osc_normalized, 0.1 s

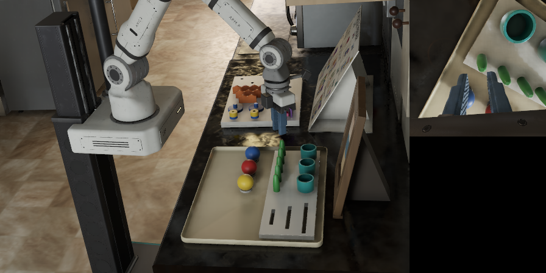R 569 -153 103, -1 0 -100, 64 -77 -1, 23. Base. Camera 871 -1665 939, -29 83 -48, 96 27 -11

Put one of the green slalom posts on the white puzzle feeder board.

[-0.002, -0.001, -0.010, 0.003, -0.006, 0.003, 0.58, 0.000, 0.000, 0.000]
